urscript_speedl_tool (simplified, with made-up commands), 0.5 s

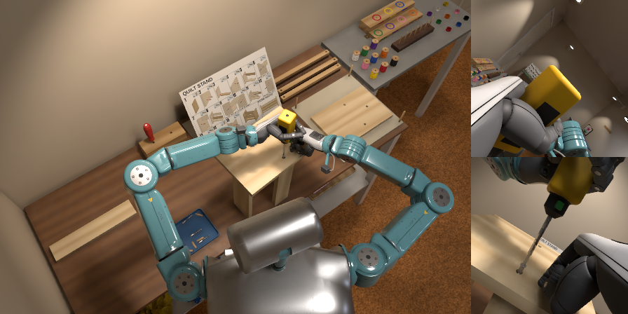R 165 1211 746, -43 89 11, -59 -38 71, 0, tips 21 44 80, 18 43 122, 6 43 74. L 174 1050 697, 89 -6 -46, -46 0 -89, 0, tips 20 -38 119, 21 -49 123, 5 -37 119. Base. Camera 2397, -2 86 51, 100 2 0

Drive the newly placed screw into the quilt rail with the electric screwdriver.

right: speedl(in_tool([0.008, 0.014, -0.030, -0.04, 0.00, -0.02]), a=5)
right: rq_move(255)
right: set_thumb([0.000, 0.000, 0.000])
right: set_index([0.000, 0.000, 0.000])
right: set_middle([0.000, 0.000, 0.000])
left: speedl(in_tool([0.000, 0.000, 0.000, 0.00, 0.00, 0.00]), a=5)
left: rq_move(255)
left: set_thumb([0.000, 0.000, 0.000])
left: set_index([0.000, 0.000, 0.000])
left: set_middle([0.000, 0.000, 0.000])
set_base([0.000, 0.000, 0.000])
